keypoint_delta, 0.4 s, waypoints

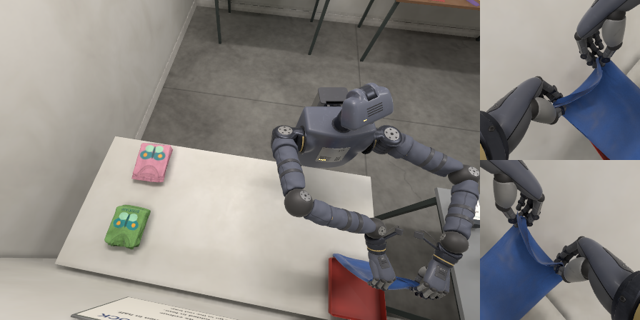R 530 956 -65, 2 90 -44, 20 -43 -88, 0, tips 16 44 123, 21 57 125, 4 57 125, -13 53 122, -27 55 110. L 666 958 -89, -17 90 -40, 49 43 76, 0, tips 16 -43 122, 21 -57 125, 4 -58 124, -12 -55 122, -28 -56 109. Base. Camera 1298, 0 91 42, 100 -1 0

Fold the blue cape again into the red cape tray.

R498511491500498498500498498t501508497i499492497m500498499r500501500l500500500 L497509492502499496502499496t500495498i500506498m500501500r500499500 B500500500
